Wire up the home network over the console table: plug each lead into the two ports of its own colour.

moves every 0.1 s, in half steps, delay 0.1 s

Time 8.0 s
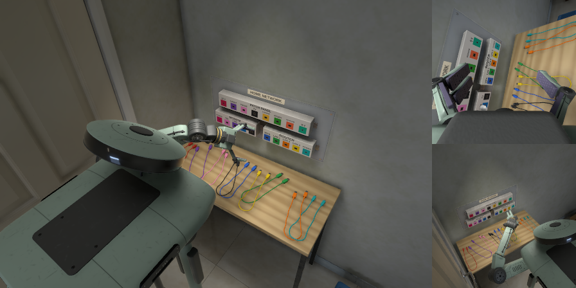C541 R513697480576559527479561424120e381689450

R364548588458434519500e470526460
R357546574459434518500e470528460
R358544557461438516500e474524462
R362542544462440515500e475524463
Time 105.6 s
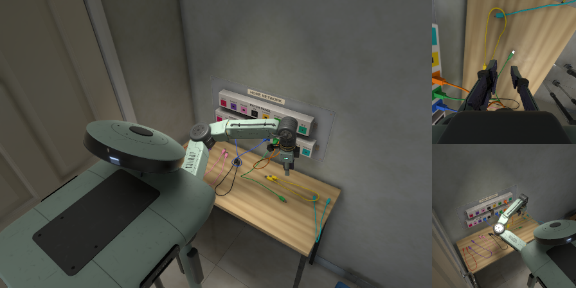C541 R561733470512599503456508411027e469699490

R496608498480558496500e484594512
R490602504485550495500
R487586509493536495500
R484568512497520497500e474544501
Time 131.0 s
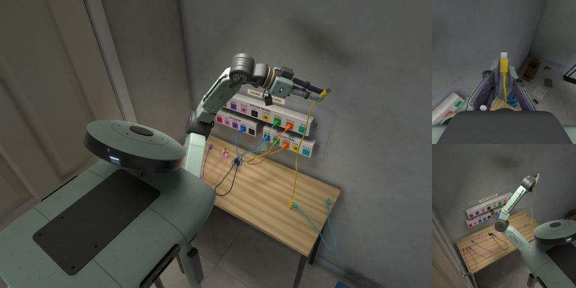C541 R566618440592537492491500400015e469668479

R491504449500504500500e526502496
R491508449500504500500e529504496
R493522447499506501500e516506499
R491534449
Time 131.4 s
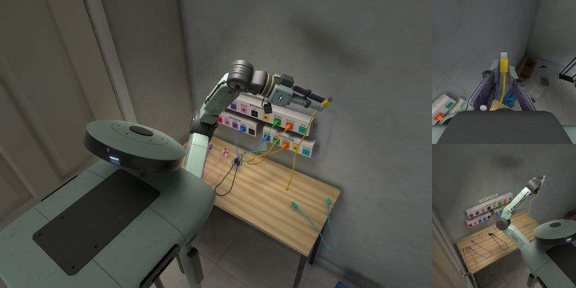C541 R564619428592537489488500401015e473668478

R491548449500504503500
R491562449501506504500
R492574461501504510500
R493584480500498518500
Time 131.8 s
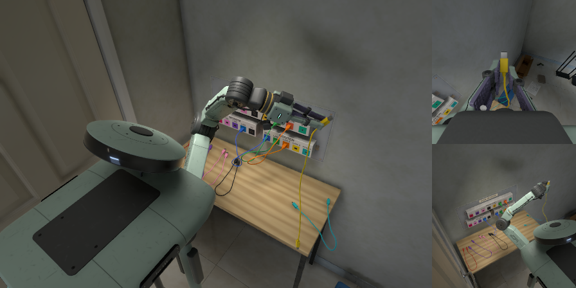C541 R562631417591539486484500401015e474672480

R495590507501488526500e486504505
R498596531500480530500e477498504
R499598552498470534500e473494503
R496600565498460534500
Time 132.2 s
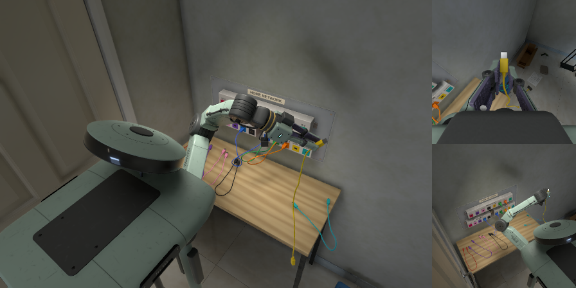C541 R562651420583556495495498400015e470673481

R495596572495454534500
R492590572491452532500
R489588574486450532500
R486586577483448529500e483492499
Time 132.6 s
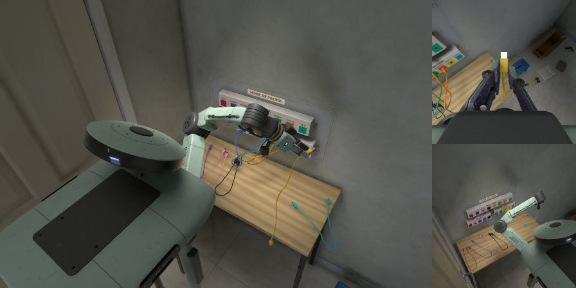C541 R560672436564575517530495405015e466671481

R486584577484446527500e486490496
R484584578487444528500e493490495
R487586579490448525500
R490588582492456521500
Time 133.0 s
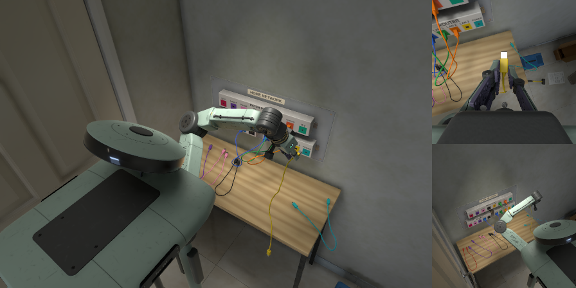C541 R557690453538588529567496426015e464670481

R494590580492470518500
R500592581492480518500e496538520
R507592583492490515500e499542520
R514582579492498510500e500544518
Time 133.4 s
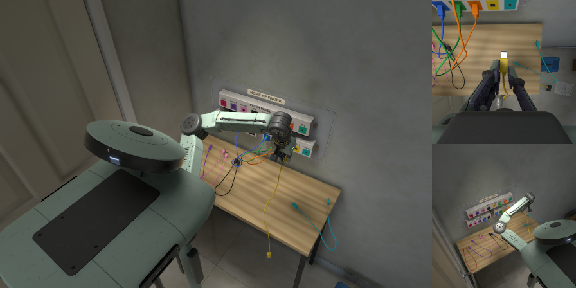C541 R557711471518594529581502442015e464678485

R523566573494500505500
R530550570496500504500
R539534564
R542522559
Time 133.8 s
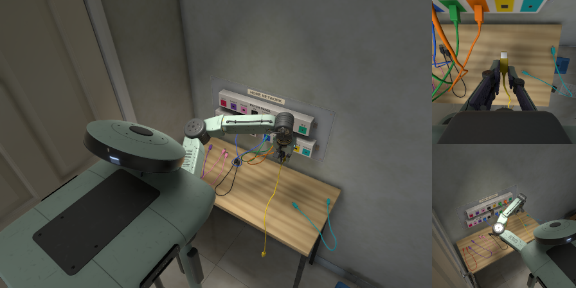C541 R562724487513596524582503442015e468686487

R540516553e530508497
R534514544
R525508531
R519504518
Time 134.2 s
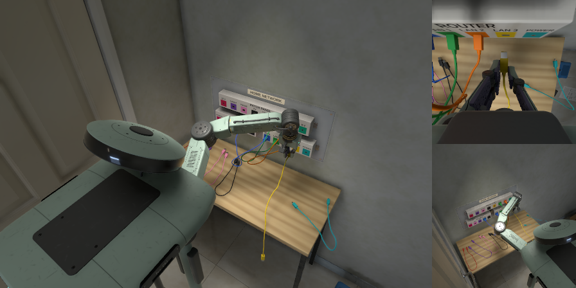C541 R569728497513596524581503442015e473688487

hold
R503500503
hold
hold
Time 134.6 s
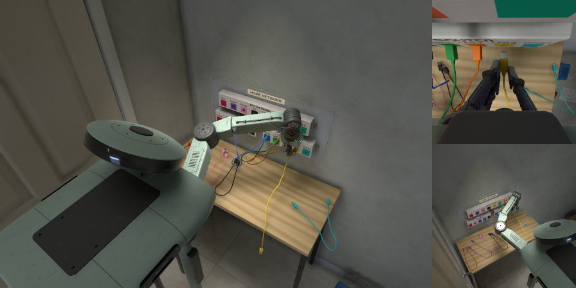C541 R571729499514596525581503442015e474689487

hold
R505498503
R509498510501500501500
R512500513
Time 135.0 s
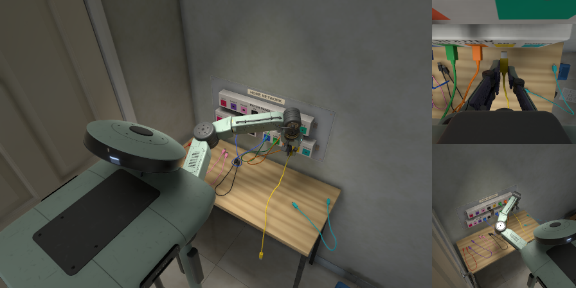C541 R572728500514596525581503442015e475689487

R509500513
R505500509
hold
hold
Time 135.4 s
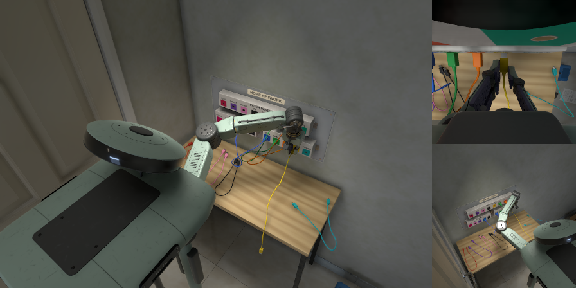C541 R573729502513596525581504442015e477689486

hold
R505500506
R508500512501500499500
R511500515503500497500
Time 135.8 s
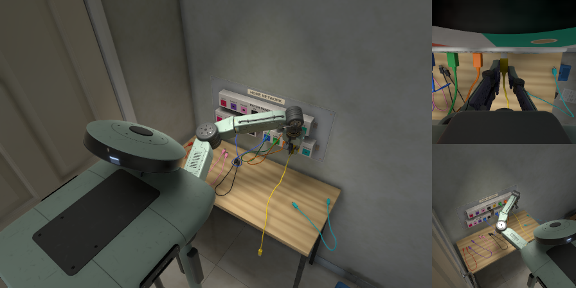C541 R573728502513596524581504442015e478689486

R510500518504500496500
R509500516
R509500516504500496500
R506500513
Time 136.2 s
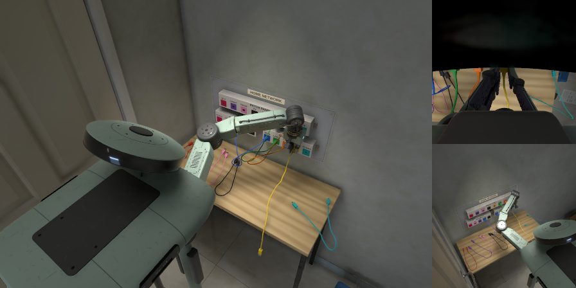C541 R575729504514596525581504442015e478690486

hold
hold
hold
hold
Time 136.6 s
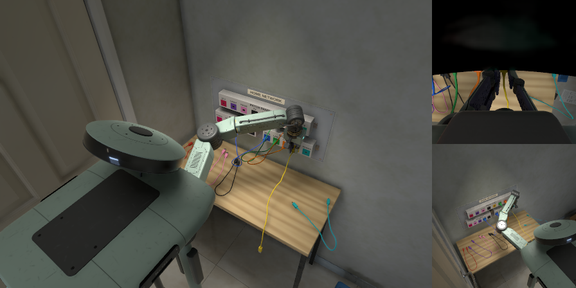C541 R575729504514596525581504442015e478690486

hold
hold
hold
hold
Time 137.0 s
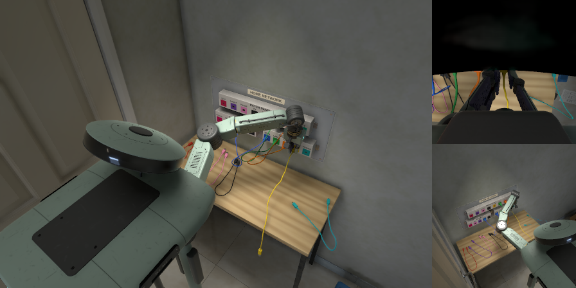C541 R575729504514596525581504442015e478690486

hold
hold
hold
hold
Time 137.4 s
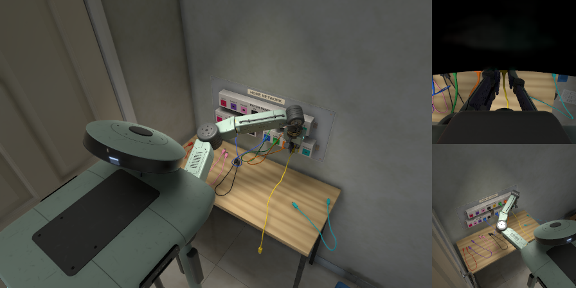C541 R575729504514596525581504442015e478690486

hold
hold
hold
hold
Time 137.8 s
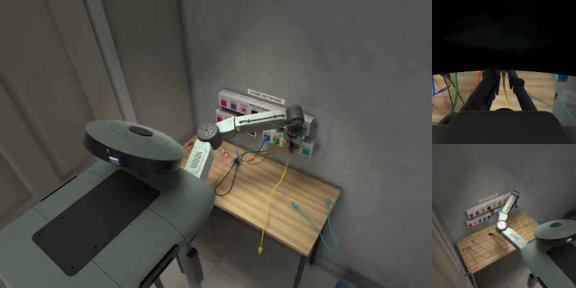C541 R575729504514596525581504442015e478690486

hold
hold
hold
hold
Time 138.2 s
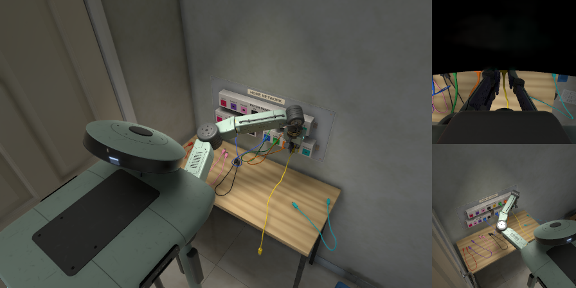C541 R575729504514596525581504442015e478690486

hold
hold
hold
R503500506501500499500
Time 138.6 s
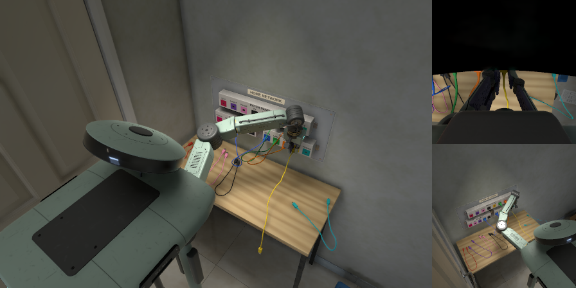C541 R575729504514596525581504442015e478690486

R500500500500500500512e499492499
R499500499
hold
hold
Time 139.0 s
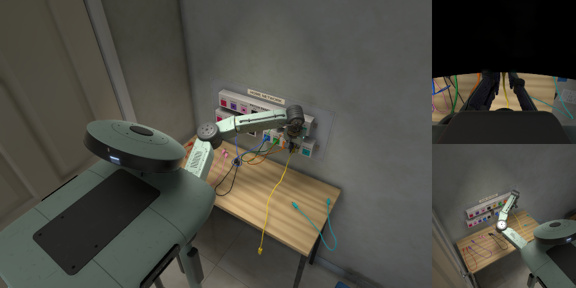C541 R574729504514596525581504442022e478689486

hold
hold
hold
R499494496
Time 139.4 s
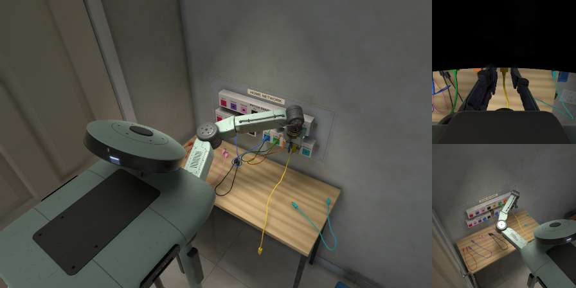C541 R574729504514596525581504442027e478689486

R495486491
R489472485
R485460481
R480448472
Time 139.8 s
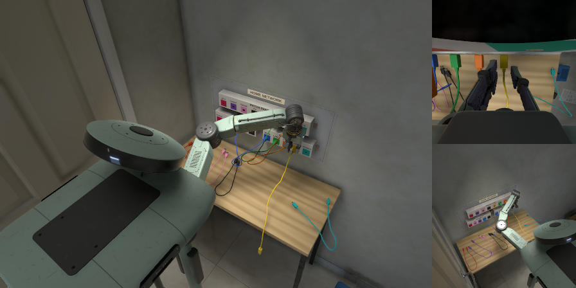C541 R573724501514596525581503442027e476686486

R476436465e486462491
R474426462e485456486
R473416457e488454484
R470414452499500501500e490456482
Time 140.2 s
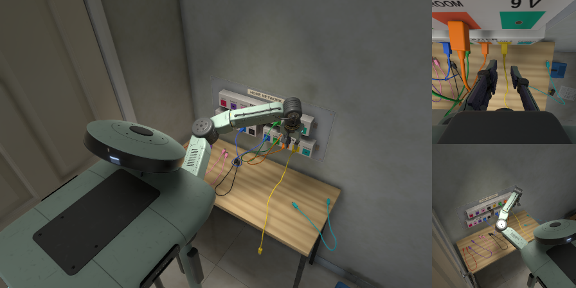C541 R568710494514596525581503442027e473678483

R468418446e490456482
R463436431496500501500e485464486
R458460420493500504500e482476492
R451486404490500504500e478486496
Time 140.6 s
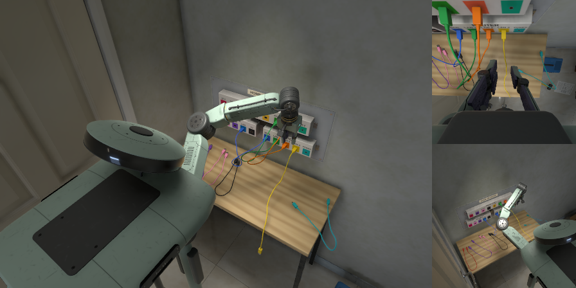C541 R560694480514596524581503442027e469670480

R446504392490500504500e474494501
R442516385491500502500e474496501
R442524388
R450546402496500501500
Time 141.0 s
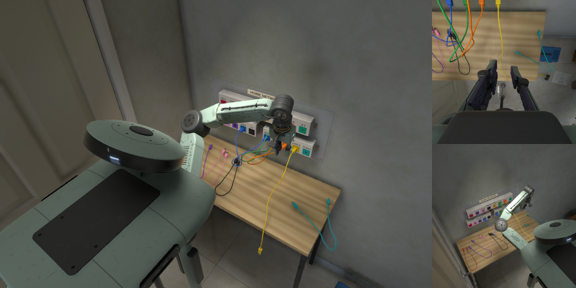C541 R549695457513597519581501442027e464669480

R462568421
R475594448494500503500e495528515
R482616462e497540521
R487624474491500505500e504552523
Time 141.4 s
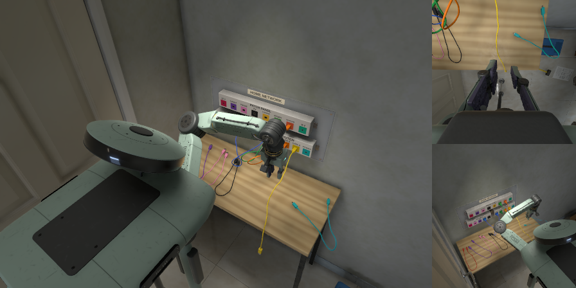C541 R541711442512598517581500442027e462674483

R490630477487502509500e510560523
R490634480484502512500e510566523
R490628482484500512500e512568522
R492614485485500511500e510564518
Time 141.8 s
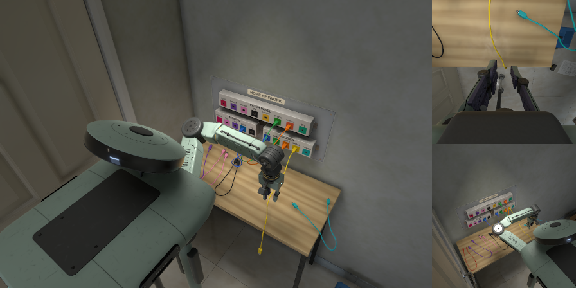C541 R538740438505600508581501441027e465688488

R496598490488500508500e508558515
R496570496493500504500e502542509
R499542499496500501500e497522505
R500520500e496510504
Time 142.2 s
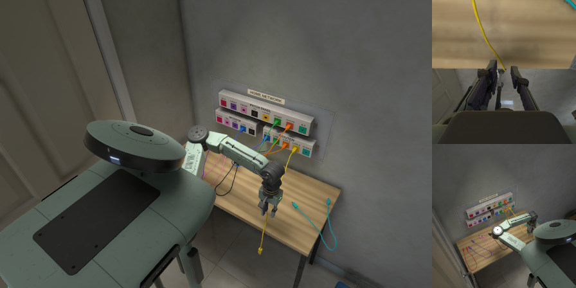C541 R538759436500600501581500441027e466697490

Re499504501
hold
hold
hold
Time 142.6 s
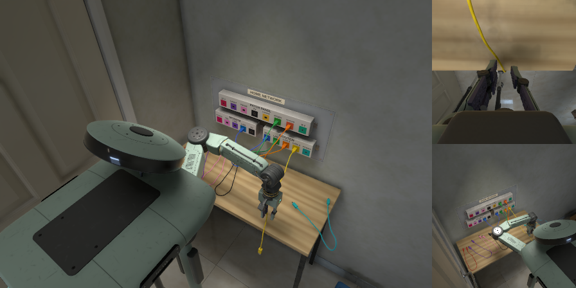C541 R538760436500600500581500441027e466697490

hold
R497512500500488500495
R496526501500476500487
R494540503500466500500
R493548501500464500500
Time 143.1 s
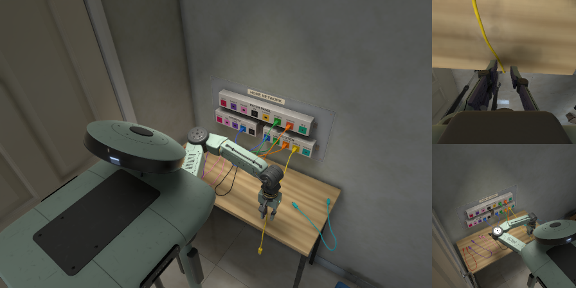C541 R537764436500600500587500451020e465699491

R494542500500474500500
R499532501
R500522500
R500516500500500500486
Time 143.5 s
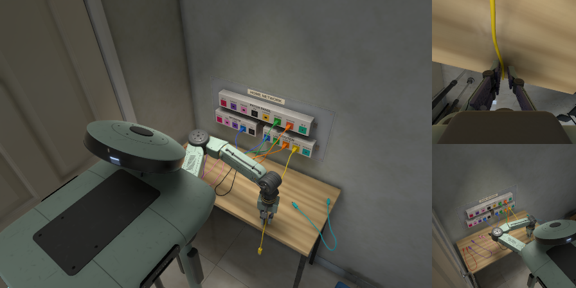C541 R536772436500600500594500465014e465703491

hold
hold
hold
hold
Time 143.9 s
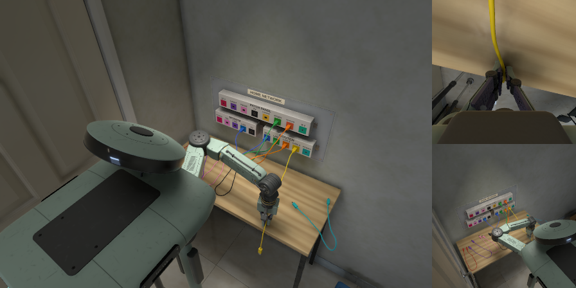C541 R536774436500600500594500465003e465703491

hold
hold
hold
hold
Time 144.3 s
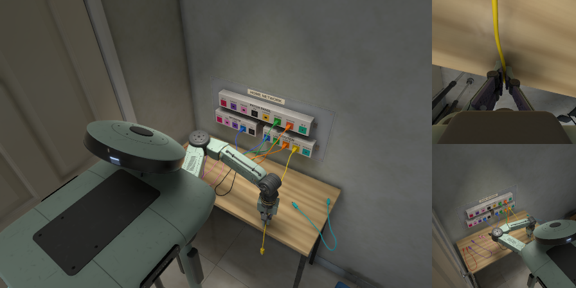C541 R536774436500600500594500465002e465703491

hold
R500488500
R501472501e494478500
R504448502
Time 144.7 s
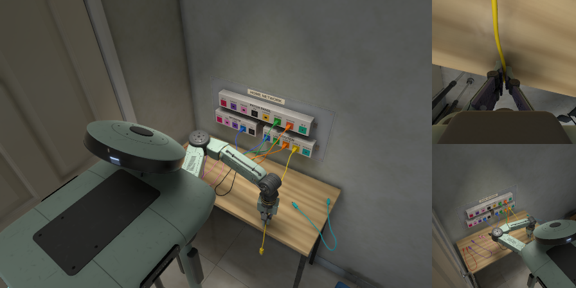C541 R536772436500600500594500465002e465701491

R504426502
R504404502
R505392503e496450490
R507388502e499446487
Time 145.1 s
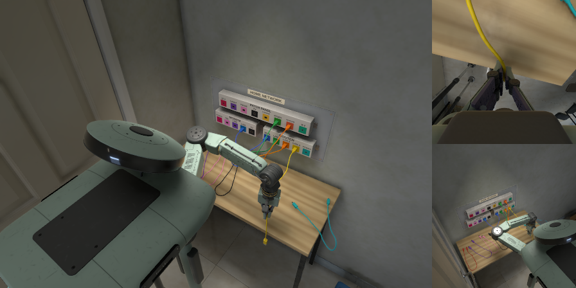C541 R537754437500600500594500465002e464692490

R505394503499502501500e501452486
R502406511500512500500
R498424518501526501500
R490456531501546501500
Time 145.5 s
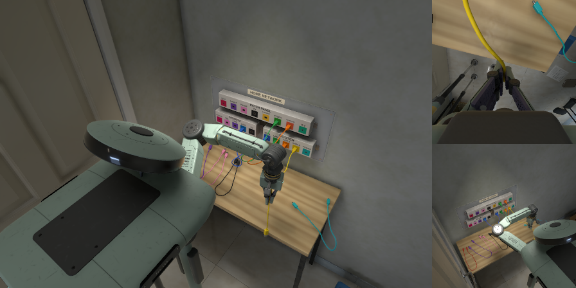C541 R538733439500600500591500459002e463685488

R485482540499562501500e477524510
R480502550499576501500e459514508
R476510554501582501500e449502503
R474514555500586500500e448506501
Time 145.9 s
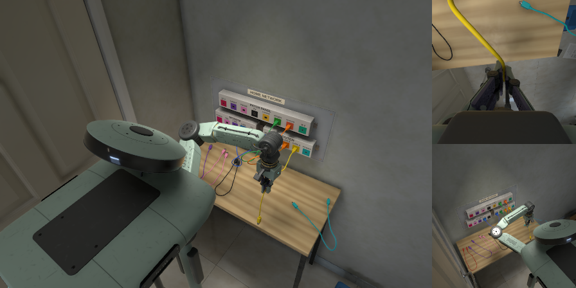C541 R535729446500600500568500426002e458688489

R476514554500586500500e446502500
R477516553500586500500e453512502
R477520550503582500500e458504498
R487532536501566501500e470508500
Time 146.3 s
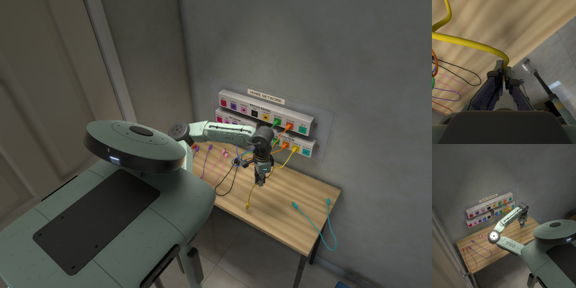C541 R529733459500600499503499400002e445690489

R497544524500552500500
R508558506500532500500
R517572492501516499500
R524580484e524534508
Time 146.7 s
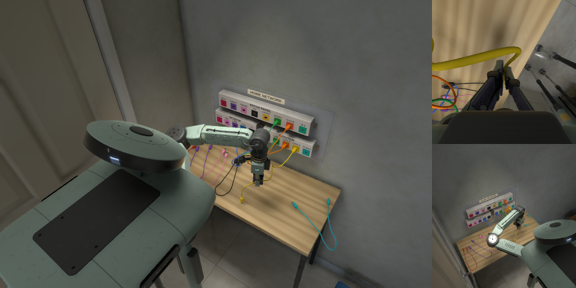C541 R529743463499600500470500404002e445697491

R526582482e532532506
R528582480500500500500e531532507
R527582479
R522572483
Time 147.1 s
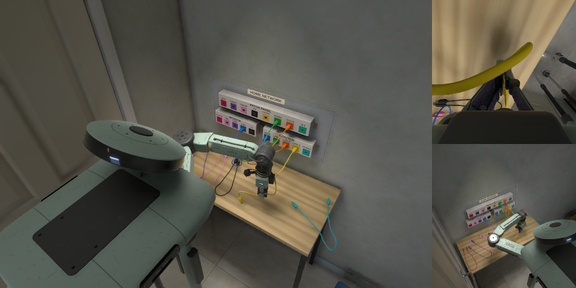C541 R535762459499600500469500405002e452704492

R519562485
R515544489
R510528493500500500540
R503512497500500500540
